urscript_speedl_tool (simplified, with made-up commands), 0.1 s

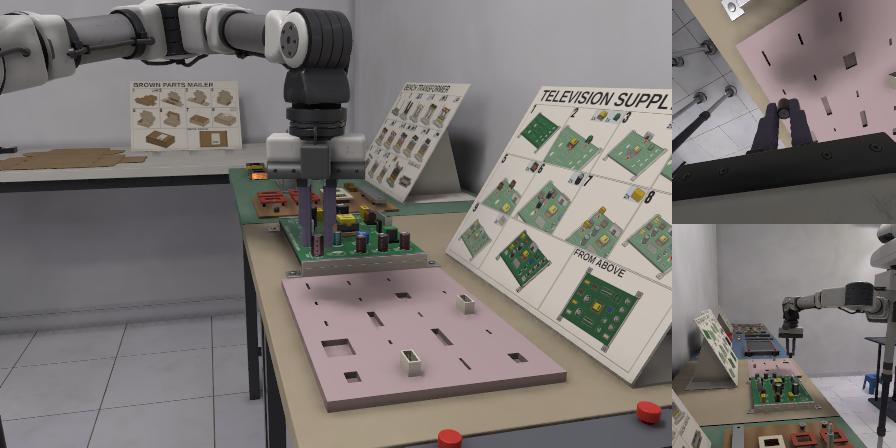R -22 184 652, 0 100 0, 100 0 -2, 14. Base. Camera 279, 0 25 97, 100 0 0

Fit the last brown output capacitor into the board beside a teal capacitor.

speedl(in_tool([0.109, -0.013, -0.005, -0.03, 0.00, 1.84]), a=5)
rq_move(254)
set_base([0.000, 0.000, 0.00])
